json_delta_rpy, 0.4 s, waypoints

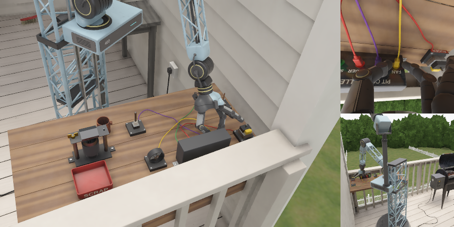R 770 -124 930, 43 -16 -89, 49 87 8, 24, tips 0 -25 176, 30 123 158, 0 23 178, -30 123 159. Camera 1028 -1056 1937, -32 64 -70, 86 51 7

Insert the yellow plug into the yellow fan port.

{"arm": {"position": {"x": -26.4, "y": 16.1, "z": 63.7}, "thumb": {"thumb_x": 0.0, "thumb_y": -0.3, "thumb_z": 0.1}, "index": {"index_x": 0.0, "index_y": 1.0, "index_z": -0.2}, "middle": {"middle_x": 0.0, "middle_y": 0.4, "middle_z": 0.1}, "ring": {"ring_x": 0.0, "ring_y": 2.2, "ring_z": -1.9}}}
